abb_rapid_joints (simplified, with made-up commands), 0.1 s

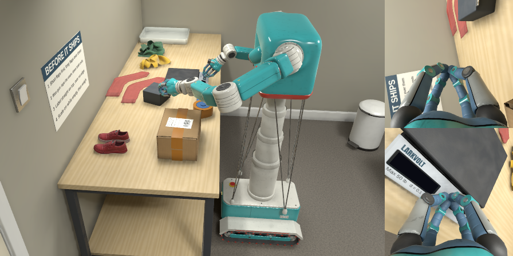R joints -12 35 -10 129 14 -68 117, 384 -353 56, 66 -2 -75, -1 -100 1, 5, tips 0 -9 123, 6 0 123, 0 9 123, -5 0 121. L joints 61 53 -77 104 -3 -28 130, 585 114 198, 76 -54 -35, -61 -44 -66, 0, tips 0 6 123, 9 0 123, 0 -6 123, -9 0 123. Torso joints 505. Base. Camera 337 1643 997, 5 -83 -56, -100 -7 1
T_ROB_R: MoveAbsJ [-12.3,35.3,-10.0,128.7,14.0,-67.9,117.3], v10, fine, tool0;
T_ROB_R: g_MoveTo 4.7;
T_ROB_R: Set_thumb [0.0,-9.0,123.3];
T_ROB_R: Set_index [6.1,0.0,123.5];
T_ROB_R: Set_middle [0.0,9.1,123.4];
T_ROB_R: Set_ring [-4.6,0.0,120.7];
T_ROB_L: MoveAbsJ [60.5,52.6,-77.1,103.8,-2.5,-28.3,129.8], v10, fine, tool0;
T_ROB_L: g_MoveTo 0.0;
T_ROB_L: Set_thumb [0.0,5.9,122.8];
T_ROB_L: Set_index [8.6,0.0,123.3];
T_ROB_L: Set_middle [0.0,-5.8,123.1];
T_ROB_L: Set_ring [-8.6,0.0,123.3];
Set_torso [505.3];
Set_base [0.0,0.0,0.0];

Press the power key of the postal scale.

T_ROB_R: MoveAbsJ [-12.1,34.3,-10.8,125.5,13.0,-65.2,116.6], v150, fine, tool0;
T_ROB_R: g_MoveTo 0.0;
T_ROB_R: Set_thumb [0.0,-4.4,121.0];
T_ROB_R: Set_index [0.5,0.0,120.8];
T_ROB_R: Set_middle [0.0,2.1,120.4];
T_ROB_R: Set_ring [-3.6,0.0,120.3];
T_ROB_L: Set_thumb [0.0,1.6,120.7];
T_ROB_L: Set_index [3.2,0.0,121.1];
T_ROB_L: Set_middle [0.0,0.2,119.8];
T_ROB_L: Set_ring [-3.4,0.0,120.7];
